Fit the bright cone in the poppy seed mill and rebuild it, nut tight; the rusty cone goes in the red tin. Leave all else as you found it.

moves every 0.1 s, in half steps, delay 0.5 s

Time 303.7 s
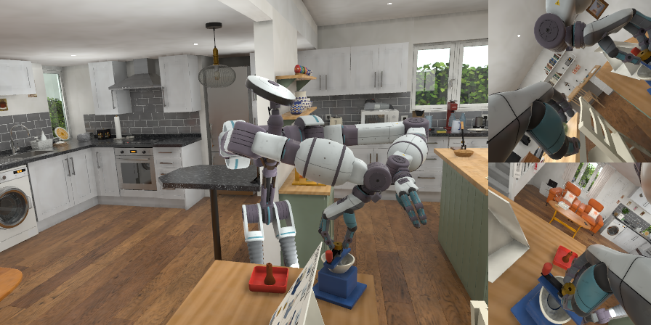C511 R570626524500600499414501552022t520536653i534578654m508579655e498545558 L639613532519581445527549583045t522475653i534409654m509409655e700558676

R498500500501612496500e385494499
R498500500501612494500
R498500500501612494500e377472515
R498500500501610494500
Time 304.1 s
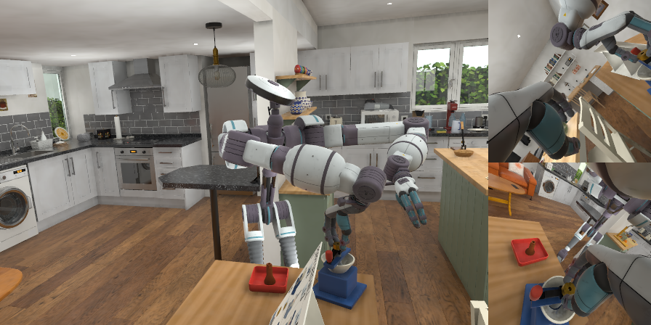C511 R570626524499600498480501598022t520536653i534578654m508579655e487549556 L639613532519581445527549583045t522475653i534409654m509409655e700558676

R500498500499606496500
R500498500499596496500
R500498500499560494500
hold
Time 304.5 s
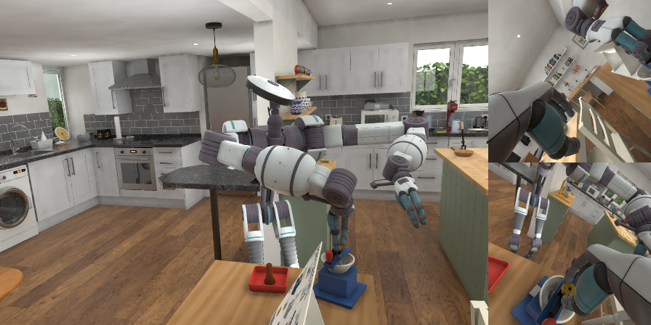C511 R569626524499600498560502580021t520537653i534578654m508579655e463546557 L638613532519581445527549583045t522475653i534409654m509409655e700559676

R500498500500504498500
hold
hold
Rt503514497i499494498m500493497
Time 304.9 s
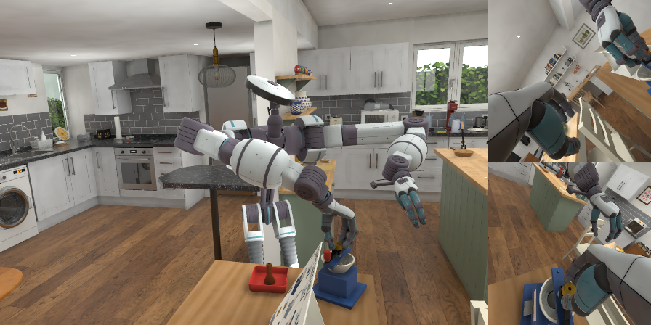C511 R569626524499600499598502520022t520537653i534578654m508579655e450533563 L638613532519581445527549583045t522475653i534409654m509409655e700559676

Rt501505499i499498499m500497499
Rt500499500i500501500m500501500
R500498500500492500500
R500498500500458500500i500501500m500501500
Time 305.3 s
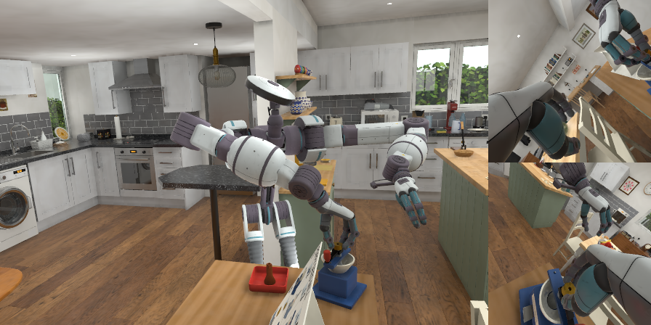C511 R569626524500600499599500516022t520536653i534578654m508579655e449533563 L639613532519581445527549583045t522475653i534409654m509409655e700559676

R500500498500422500500t500500499i500501500m500501500e542566475
R501504496500400502500t500498500i500503500m500503500
R502504496502392502500t500494500i500507500m500507500
R504504501501390504500t501494500i499507499m500506499
R504500501499388504500t501496500i500505500
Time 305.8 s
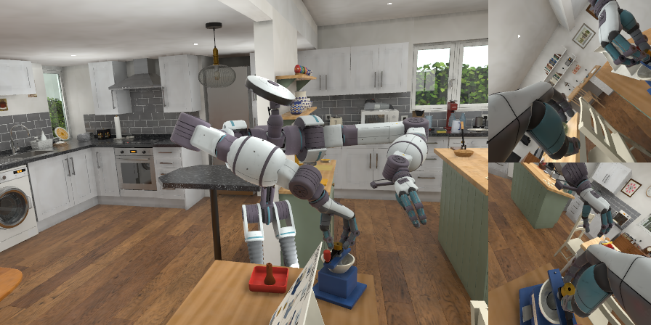C511 R569625525500600499596500529026t520534653i534579654m508581655e450537562 L639613533519581445527549583045t522475653i534409654m509409655e700558676

R502498500499388504500t501499500i500501500e626508496
R500500500499390506500
R500502502499390506500m501500500
R502502502499388506500
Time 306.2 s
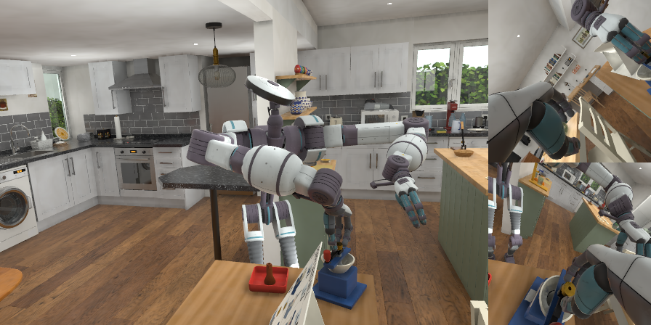C511 R569626524502600499547500588036t520529653i534586654m508587655e468549556 L639614532519582446527549583045t522475653i534409654m509409655e700559676

R502500500497388506500e561472512
R502498500497390506500e546442518
R500498502497390506500e530432518
R500496502498388504500
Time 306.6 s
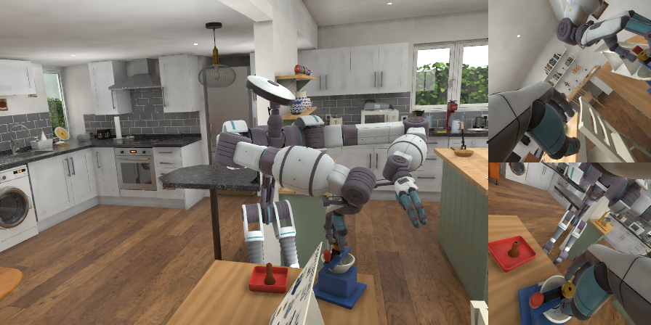C511 R569626524503600500467501594039t521528653i534587654m509588654e490550556 L639613532519581445527549583045t522475653i534409654m509409655e700558676

R500500502498388502500e483444510
R498500500498390502500
R498498500498390502500
R498498500498388500500e425470501
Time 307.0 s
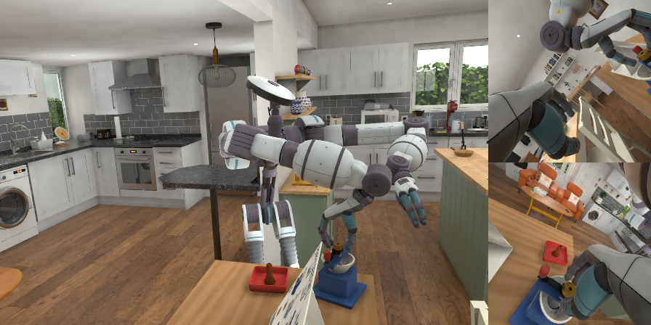C511 R570626524501600501408501539039t521528653i534587654m509588654e499541559 L639613532519581445527549583045t522475653i534409654m509409655e700558676

R498498502498388500500
R496500501498390500500
R496498499498390498500
R498500502500388498500e386492510
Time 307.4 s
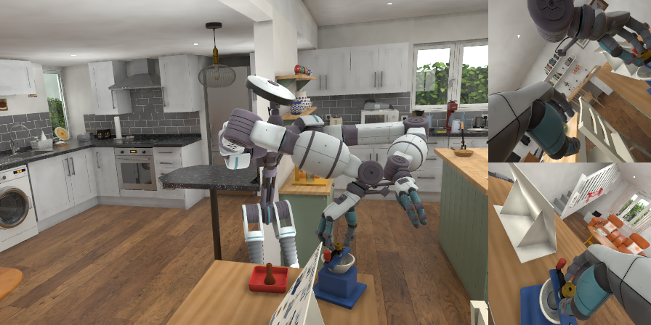C511 R570626524500600501409500458039t521528653i534587654m509588654e492530561 L639613532519581445527549583045t522475653i534409654m509409655e700559676

R498500502500390498500
R498500500501394496500e389510514
R496502499501404496500
R496498499501418496500
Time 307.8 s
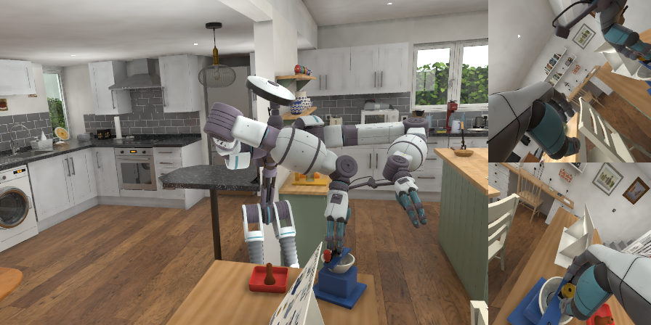C511 R570626524499600500480499402039t521528653i534587654m509588654e473526561 L639613532519581445527549583045t522475653i534409654m509409655e700559676

R498502500502428498500
R500500498502446496500e471500508
R500498498501474496500
hold
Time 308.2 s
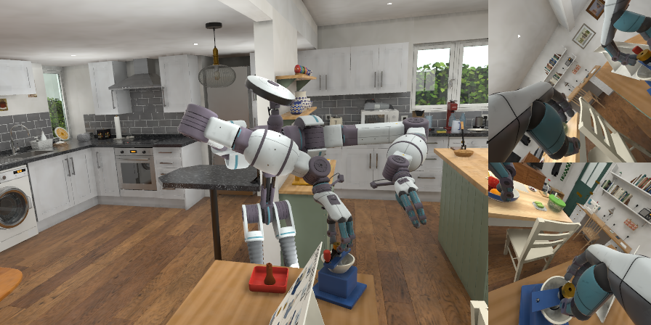C511 R570626524498600499546500411039t521528653i534587654m509588654e452526564 L638613532519581445527549583045t522475653i534409654m509409655e700558676

hold
hold
hold
Rt500502500i500499500m500499500
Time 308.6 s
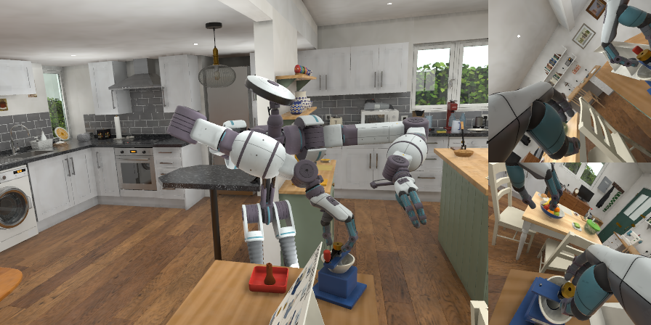C511 R570626524499600498576499435039t521528653i534587654m509588654e445527566 L639613532519581445527549583045t522475653i534409654m509409655e700558676

Rt500505500i500496500m500495500
R500500500500502500500t500508500i500492500m500492500
Rt500510500i500490500m500490500
Rt500502500i499500500m500499500
R500502502500506500500t501506498i499500499m499499499
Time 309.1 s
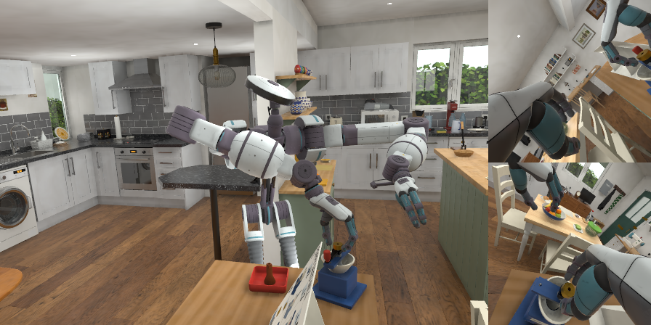C511 R569626524500600499576499435039t521528653i534587654m509588654e445527566 L639613532519581445527549583045t522475653i534409654m509409655e700558676

R500502502502534500500t501513496i499497498m499496497e498538488
R500502500500564500500t502516495i499493498m499493497e503568480
R500500498500580500500
R502498498498594500500t502514496i499491498m500493498
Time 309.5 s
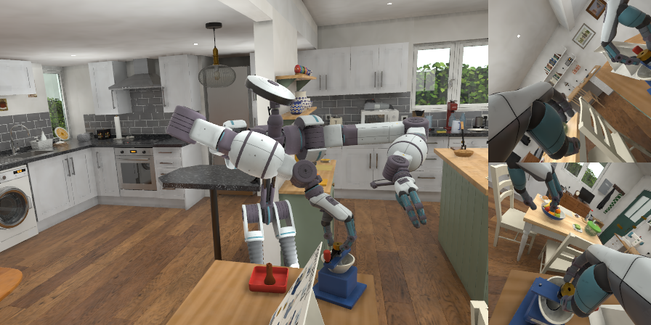C511 R569625524500600499575499434024t521535654i534579655m509580655e445527566 L639613532519581445527549583045t522475653i534409654m509409655e700558676

R504500499498604502500
R504500499498608502500e613494482
R502500498499610504500t501515496e623490487
R500500498499612504500e624490494
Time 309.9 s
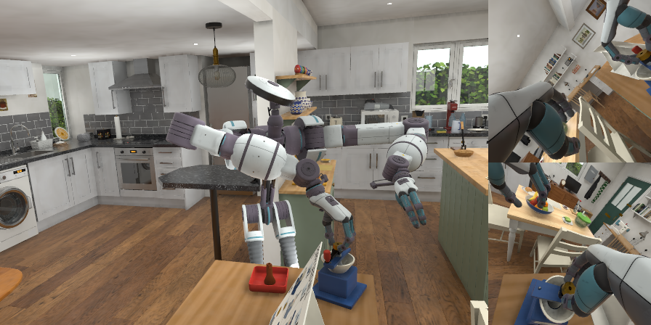C511 R569626525500600500551500414021t521538652i534581654m508579653e447536563 L639613532519581445527549583045t522475653i534409654m509409655e700558676

R501500496499612504500
R500500498499610504500
R500500498499610504500e592512504
R498500498500612502500e584498509
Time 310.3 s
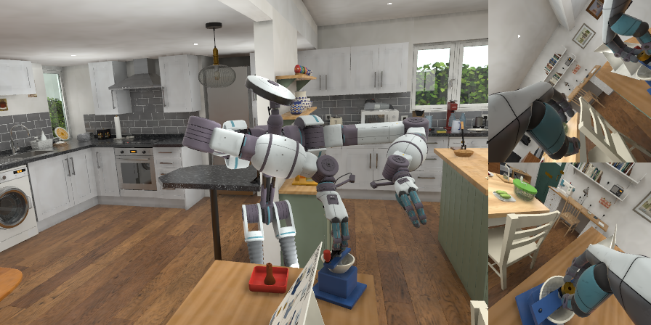C511 R570626525502600500466501406021t521538652i534579654m509578653e468535559 L639613532519581445527549583045t522475653i534409654m509409655e700558676

R498500498500612502500e566510506
R498500498502612502500e546520504
R496500498502610500500e532514502
R496500498502610500500
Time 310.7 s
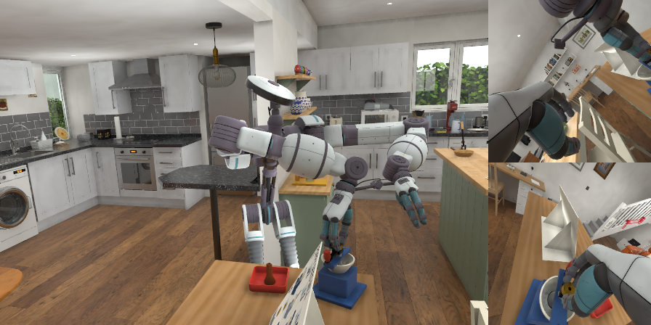C511 R570626525501600500412501452021t520537652i534579654m509578653e489538558 L639613532519582445527549583045t522475653i534409654m509409655e700558676

R496500499502610500500
R496500499500612498500e461526487
R496500499500612498500
R496500499502610496500
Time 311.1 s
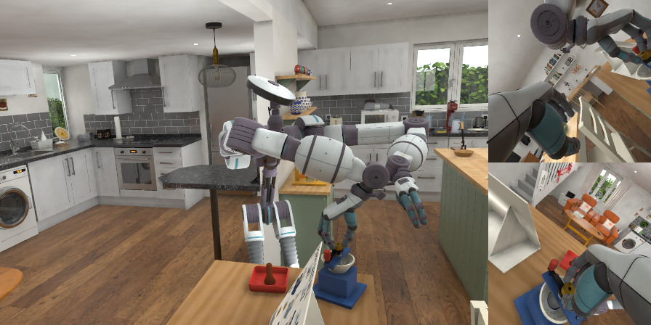C511 R570626525501600499406501533021t520537652i534579654m509578653e499540559 L639613532519581445527549583045t522475653i534409654m509409655e700559676

R496500499502610496500t504516495
R498500502501612496500
R498500502501612496500
R498498502501612496500
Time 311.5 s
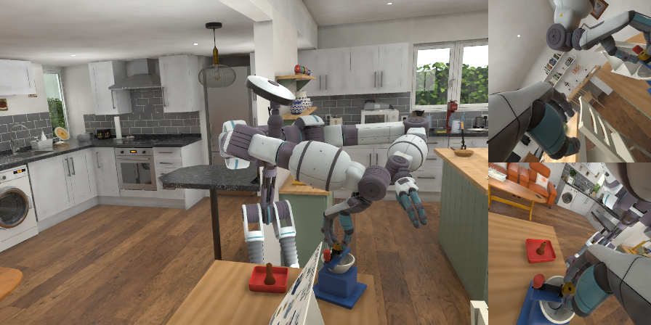C511 R570626524500600498461502592021t520537652i534579654m509578653e492546557 L639614532519582445527549583045t522475653i534409654m509409655e700559676

R498498502499610494500
R498498502499608494500
R498498502499596494500
R500498502499558494500
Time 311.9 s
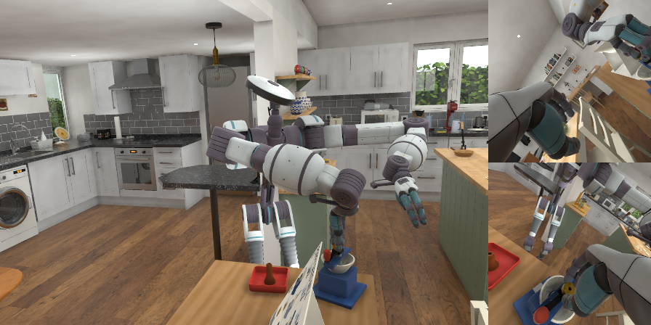C511 R570626524498600499551502586021t521537652i534579654m509578653e470544557 L639613532519581445527549583045t522475653i534409654m509409655e700559676

R500498502499520496500
hold
hold
Rt502511498i499495499m500496499
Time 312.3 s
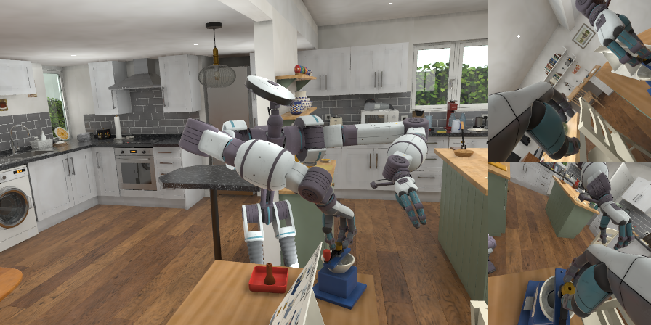C511 R569626524498600499595502532021t521538652i534579654m509578653e452532562 L638613532519581445527549583045t522475653i534409654m509409655e700559676

Rt500503500i500498500m500499500
R502496500t500499500i500501500m500501500
R502498500500492500500
R502498500500456502500t500500499e516544484
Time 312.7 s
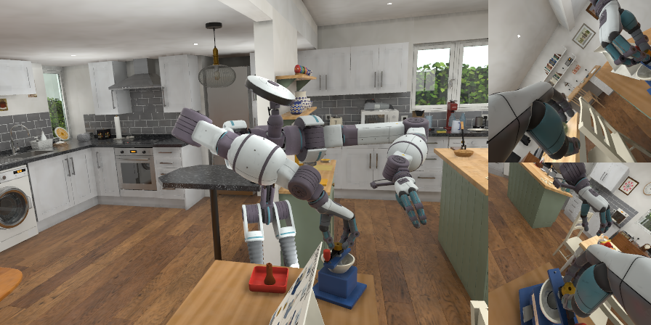C511 R569626524500600499599500516021t521538652i534579654m509578653e450529563 L639614532519582445527549583045t522475653i534409654m509409655e700559676

R500500500500418502500t500500499i500501500m500501500
R500504498502398502500t500498500i500504500m500503500e575572469
R502506498502392502500t500495500i500505500m500506500
R504502499502390502500t500494501i500505500m500507500
